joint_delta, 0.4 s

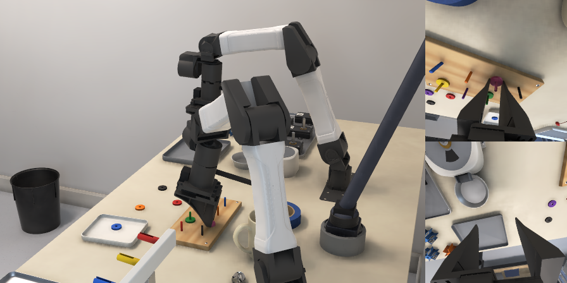R joints 0 22 77 78 89 1, 398 -296 122, 4 2 -100, 2 100 2, 75. L joints 46 19 103 50 101 55, 304 45 27, 23 3 -97, -18 98 -1, 24. Camera -148 1164 712, 34 -86 -37, -93 -37 -1

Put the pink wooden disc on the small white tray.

L501498484522502501496
